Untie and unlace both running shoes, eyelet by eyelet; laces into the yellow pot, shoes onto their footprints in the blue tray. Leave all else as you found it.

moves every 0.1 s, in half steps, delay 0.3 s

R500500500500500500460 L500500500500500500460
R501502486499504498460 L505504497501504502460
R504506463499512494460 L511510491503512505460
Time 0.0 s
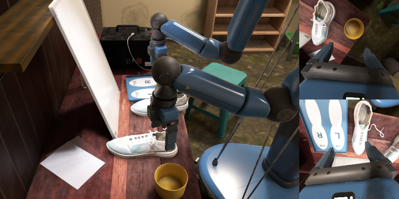C537 R508660520500600500537501407094e580621490 L509645393500600500537500407094e586608388

R507510434498520492460 L518520487506522510500
R507514411496528493460 L522528483507528512500
R507516399494532494460 L528530480508530514460
R508518397492534493467 L529532479510532513460
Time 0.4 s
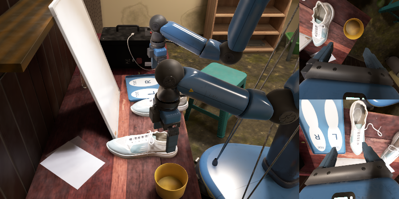C537 R509661512503600499529498404063e581621489 L511648391496600503528504404083e591611386

R509518398488534491500 L528532480510534513462
R507516402487534489500 L528532480509534516500
R507514407486532487500 L528532480509532516500
R506514409486530483500 L528532480508532514500
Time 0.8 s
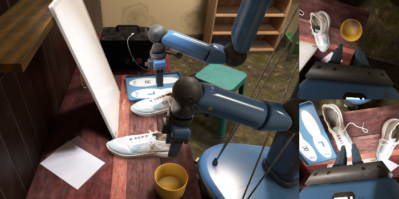C537 R511665489508599492504492400015e584621486 L518655386488599512503512401025e602616383

R506514414486530480500 L528532480508532514500
R506512416487528477500 L528532480508532514500
R505512419488526475500 L528530480508534514500
R504512422491524473500 L528532480508534514500
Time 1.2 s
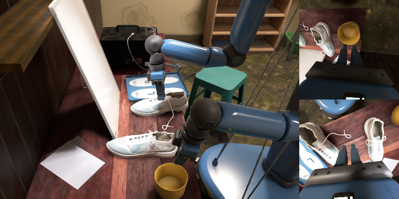C537 R513669466519596479476483404015e582621484 L524663381480595524473518405016e613619381

R504512422493520472500 L528532480508532514500
R505512424494518469500 L528532480509532516500
R505512419495522471500 L528532480508532514500
R505514412493526476500 L526530481508532514500
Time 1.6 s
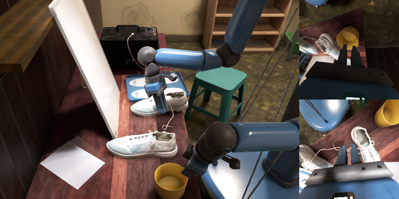C537 R514672449534589469456486411015e574620481 L531670377477591535448519417016e620621380

R505514407493530479500 L522524483507528512500
R506514405494530481500 L518518487505520509500
R506514405495530482500 L510510494503512505500
R506516409493530483500 L503504498
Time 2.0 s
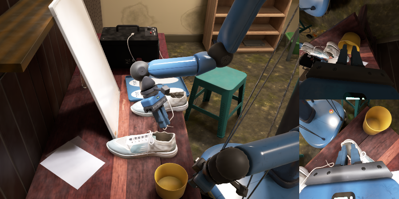C537 R516676429543579457437493423015e567617477 L536676373477586546429518432016e622621379

R505512424494526485500
R503508443496520489500
R499504466496512493500
R500502488
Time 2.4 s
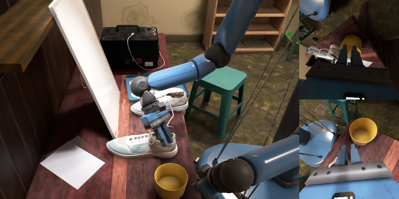C537 R517679410543572446422500437015e563616472 L537677372478585548426517435016e622621379

hold
hold
hold
R500500500 B501501496
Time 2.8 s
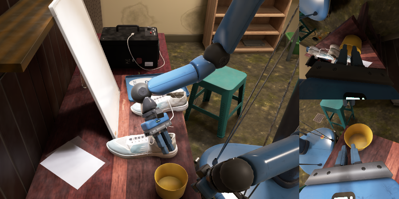C537 R517679408543571444420500440015e562615471 L537677372478585547426517434016e622621379

B503504487
B505507474
B508510461
B511513450
B513516442
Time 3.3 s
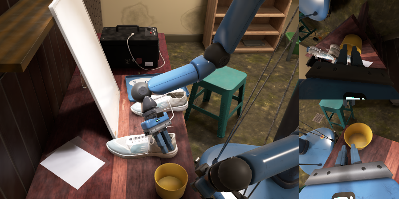C537 R516679410541571442419500442015e563615472 L535677374479585548425517436016e619621377

B514518435
B515518429
B516518427
B516519427
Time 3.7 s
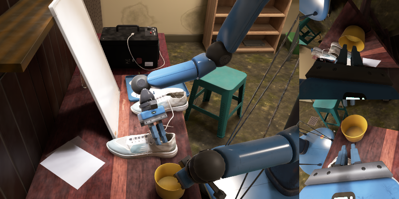C537 R510679421531571436410500456015e567615476 L522677383487585551415517450016e605621373

B515518430
B514517434
B513515441
B510513450
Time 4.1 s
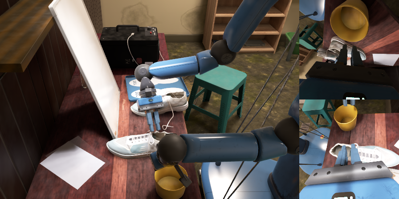C537 R504679439516571431403500477015e572615479 L508677399499585552406517470016e586621370

B508510461
B505507473
B503504486
hold
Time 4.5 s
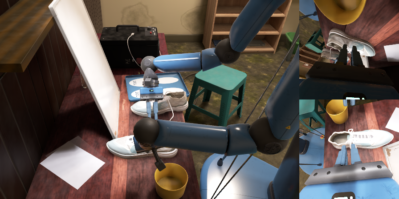C537 R503679453504571429400500495015e576615481 L500677413508585552402517487016e573621371

hold
hold
hold
hold
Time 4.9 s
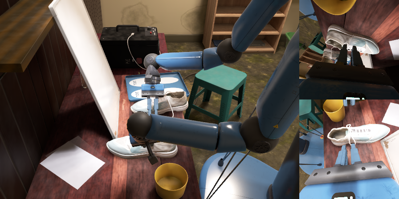C537 R503679456501571429400500498015e577615481 L498677417510585552402517490016e571621372

R500504500 L500504500
R500518500e500518500 L500518500e500518500
R500534500e500536500 L500534500e500536500
R500542500e500544500 L500542500e500544500
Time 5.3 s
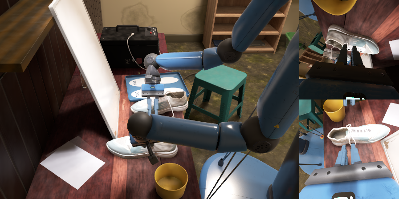C537 R503680456502571429400500498015e577615481 L498678417510585552402517490016e571621372

R500540500e500542500 L500540500e500542500
R500530500e503536499 L500530500e500536500
R500514500e502520501 L500514500e500520500
hold
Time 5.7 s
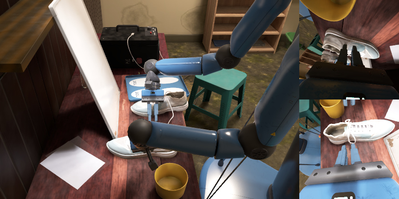C537 R503689456502571429400500498015e577624481 L498686417510585552402517490016e571630372

hold
hold
hold
E505500
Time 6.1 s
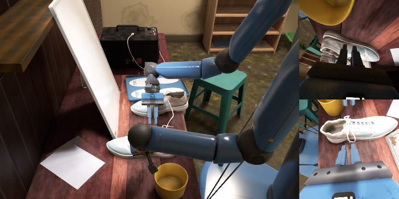C537 R503690456501571429400500498015e577626481 L498688417510585552402517490016e571632372

E524498
E555495
E589492
E615490
E628490
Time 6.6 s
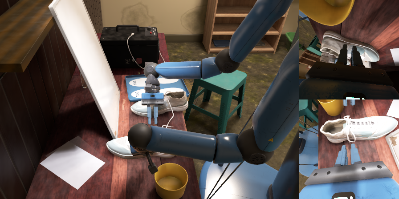C537 R503690456501571429400500498015e577626481 L498688417510585552402517490016e571632372

E626490
E609491
E579493
hold
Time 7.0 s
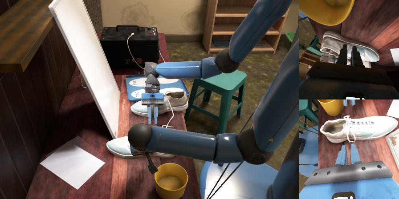C537 R503690456501571429400500498015e577626481 L498688417510585552402517490016e571632372

hold
hold
hold
hold
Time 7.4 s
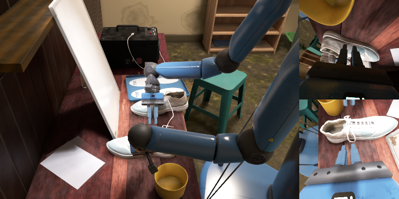C537 R503690456501571429400500498015e577626481 L498688417510585552402517490016e571632372

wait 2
R501512489500502500500 L501514510500502500500
R500524477 L501528518
R500524475500502500500 L501530520500502500500
R499520480500504502500 L502526518500502500500
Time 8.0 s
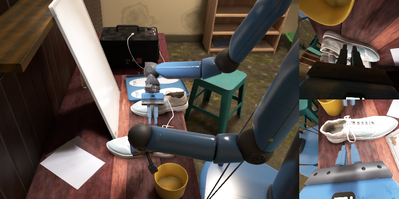C537 R503691456501571429400500499015e577626481 L498690418510585552402517491016e570632372

R502518483 L501520514
R502516485 L503518512
R499514486 L502516510
R499512488 L502514510
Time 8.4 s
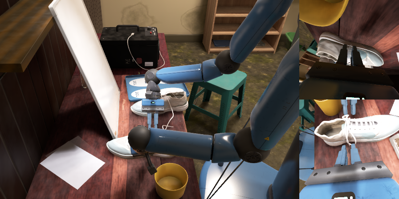C537 R503696451499571429400500501015e577627480 L498696421511585551402517492016e569632373

R500506492 L500508506
hold
L500500500
hold
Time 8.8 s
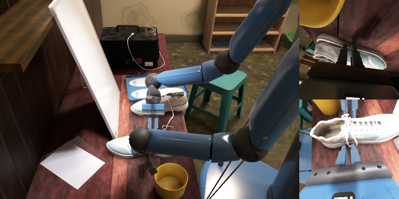C537 R503699448499571429400500501015e576626479 L499699424511585551402517492016e568632373

hold
hold
hold
L500500502
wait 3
R500500500500500500485 L500498500500500500484
hold
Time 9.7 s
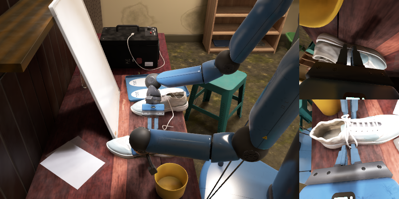C537 R503699448499571429400500501015e576626479 L499699424511585551402517492016e568632373

hold
hold
hold
hold
hold
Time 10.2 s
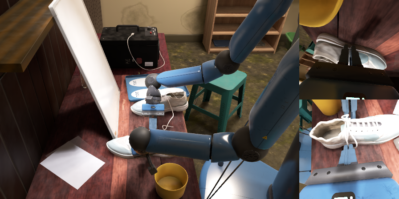C537 R503699448499571429400500501001e576626479 L499699424511585551402517492000e568632373

hold
R500498508 L500498492
R502496522 L500496477
R500488533 L499488465
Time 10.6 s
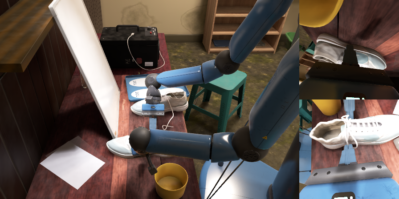C537 R503699448499571429400500501001e576626479 L499699424511585551402517492000e568632373

R500476541 L500478459
R502472539 L501474463
R502478531 L501478471
R501486518 L499484482
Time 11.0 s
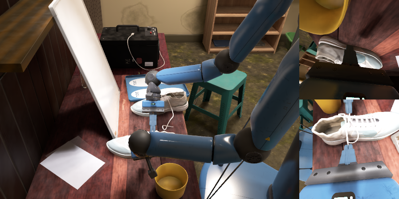C537 R503695456499571429400499501001e577626481 L499695416511585551402517492000e570632372

R500492506
hold
hold
hold
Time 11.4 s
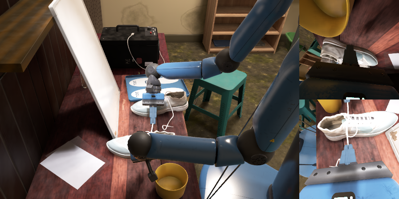C537 R503693459499571429400500501001e577626482 L499693412511585551402517492000e571632371

R499494513 L499494488499508504500
R498490525 L498490474499514511500
R499488529 L496486460500520515500
R499486529 L497482449500524516500
R499486529 L495480446499526519500
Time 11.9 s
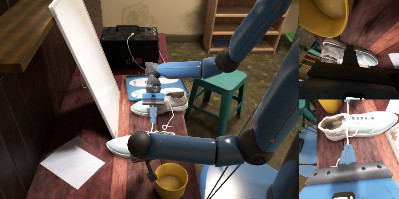C537 R503692462499571429400500501001e577626483 L498691410510586550401513497000e571632371

R499486529 L495480446499528521500
R499486529 L494478444499528521500
R499486529 L494478444499528521500
R499488527 L494480444499528521500
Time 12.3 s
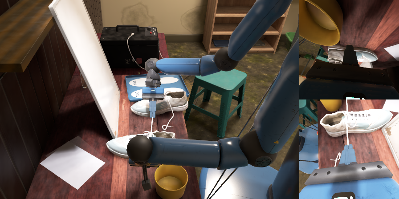C537 R503689468499571429400500501001e576626486 L497688399508587548401501514000e573632369

R499488529 L494480444499528519500
R499488529 L494480444499528519500
R499486529 L495480446499528521500
R499486527 L495480448499526521500
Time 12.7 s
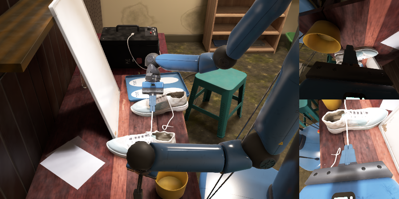C537 R503686474499571429400500501001e575625488 L496683387504588547408485535000e573632368

R500488525 L496480450499524519500
R500494515 L496486460497520513500
R499498504 L497490472498514509500
L499494486
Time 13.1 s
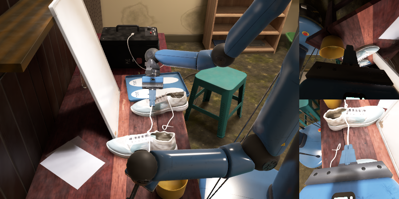C537 R502683480499571429400500501001e574624491 L495679375500589546420472553000e572632366

L499498496500502502500
hold
hold
hold
